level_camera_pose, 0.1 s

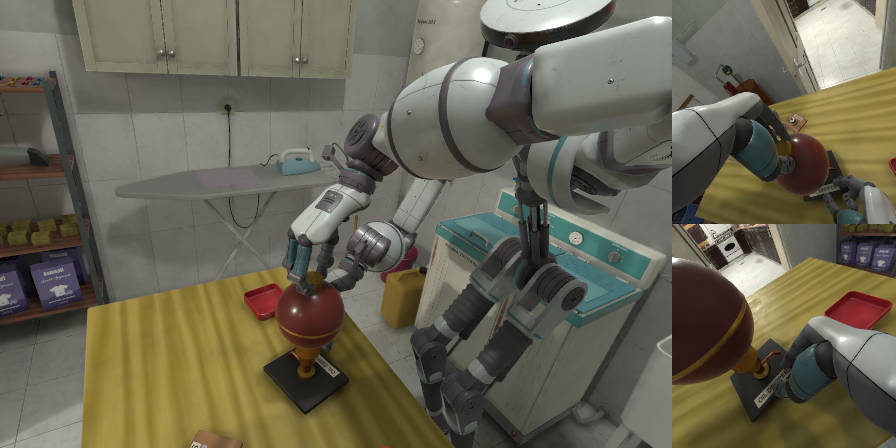R 10 604 612, 4 65 -76, -95 26 16, 13, tips 22 35 154, 23 81 155, 9 54 93. L -9 388 552, -1 100 1, 62 0 79, 26, tips 21 -34 153, 31 -81 154, 5 -81 154. Camera 639, 4 45 89, 100 -9 0
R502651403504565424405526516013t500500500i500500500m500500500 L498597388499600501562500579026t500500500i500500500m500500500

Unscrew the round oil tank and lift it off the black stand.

R503657402507566426406529517027i490527501 L496598387501600500521500598012t507462485i498523491m501513495
